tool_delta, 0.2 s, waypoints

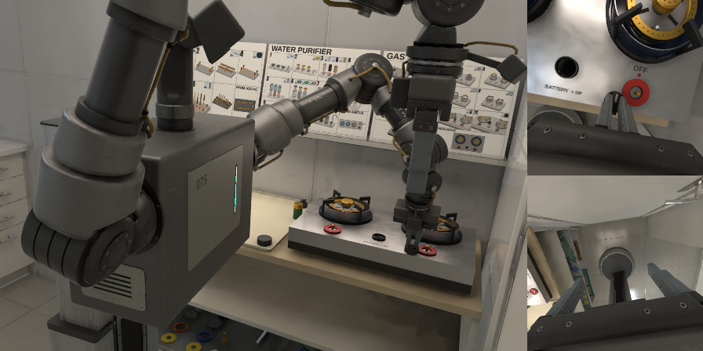R 206 152 540, 0 100 0, -34 0 -94, 110. L 436 512 1093, 13 95 28, 91 0 -43, 11. Base. Camera 631, 2 30 95, 100 -5 0

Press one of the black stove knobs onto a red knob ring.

R500500500 L499498498500500500489 B500500500
